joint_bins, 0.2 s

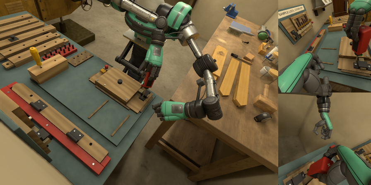R joints 115 -14 -93 83 72 -72 72, 395 270 1044, 3 0 -100, 87 50 2, 36, tips 14 20 124, 23 71 125, 6 72 126, -10 43 56, -22 41 51. L joints 64 59 -35 61 107 -99 -49, 504 403 989, -28 -23 -93, -57 82 -3, 12, tips 18 -28 107, 18 -66 108, 7 -44 74, -10 -40 66, -21 -39 59. Torso joints 250. Base. Camera 907 410 1515, -61 -20 -77, -54 82 21

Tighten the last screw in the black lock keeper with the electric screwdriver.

128 128 128 128 128 128 128 56 128 128 128 128 128 128 128 128 128 128 128 128 128 128 128 128 128 128 128 128 128 128 32 128 128 128 128 128 128 128 128 128 128 128 128 128 128 128 128 128 128 128
